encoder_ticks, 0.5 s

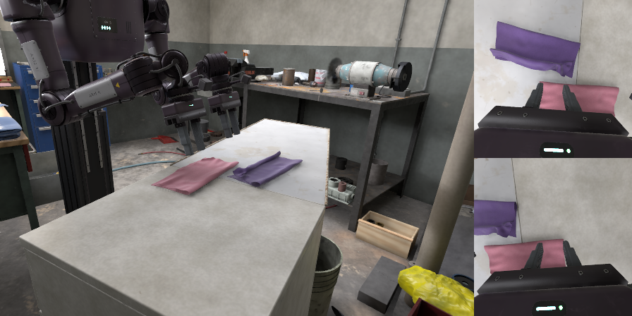R joints 8 -3 -10 106 -41 -98 50, 504 -101 922, 31 0 -95, 0 -100 0, 40. L joints 7 1 -17 107 -24 -96 40, 504 95 922, 32 0 -95, 0 -100 0, 39. Torso joints 791. Base. Camera 934 -685 1160, -44 83 -34, 88 48 4
2136,2009,1935,3255,1581,931,2618,40,2131,2055,1859,3268,1776,951,2504,39,791,0,0,2048

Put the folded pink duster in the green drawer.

2144,2008,1931,3165,1598,951,2613,40,2127,2038,1888,3188,1779,963,2474,39,791,0,0,2048
